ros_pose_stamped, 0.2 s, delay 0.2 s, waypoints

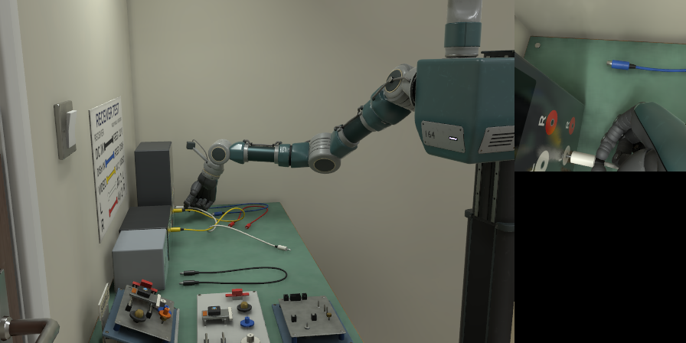R 551 -625 37, 68 26 -68, -29 -76 -58, 0, tips 17 36 107, 19 55 109, 6 44 74, -10 40 66, -21 39 59. Base. Camera 874 922 495, -34 -92 -21, -94 35 -1
pose: {position: {x: 0.5510, y: -0.6254, z: 0.0365}, orientation: {x: -0.883, y: 0.251, z: -0.318, w: 0.239}}
gripper: {position: 0.0000}
thumb: {thumb_x: 0.0173, thumb_y: 0.0356, thumb_z: 0.1072}
index: {index_x: 0.0187, index_y: 0.0555, index_z: 0.1092}
middle: {middle_x: 0.0064, middle_y: 0.0436, middle_z: 0.0738}
ring: {ring_x: -0.0095, ring_y: 0.0404, ring_z: 0.0663}
little: {little_x: -0.0213, little_y: 0.0390, little_z: 0.0595}
base: {forward: 0.0000, left: 0.0000, turn_left: 0.000}

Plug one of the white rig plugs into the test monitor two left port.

pose: {position: {x: 0.5601, y: -0.6266, z: 0.0386}, orientation: {x: -0.883, y: 0.250, z: -0.318, w: 0.239}}
thumb: {thumb_x: 0.0201, thumb_y: 0.0548, thumb_z: 0.0943}
index: {index_x: 0.0228, index_y: 0.0359, index_z: 0.0944}
middle: {middle_x: 0.0064, middle_y: 0.0436, middle_z: 0.0708}
ring: {ring_x: -0.0095, ring_y: 0.0404, ring_z: 0.0643}
little: {little_x: -0.0203, little_y: 0.0391, little_z: 0.0565}
base: {forward: 0.0000, left: 0.0000, turn_left: 0.001}
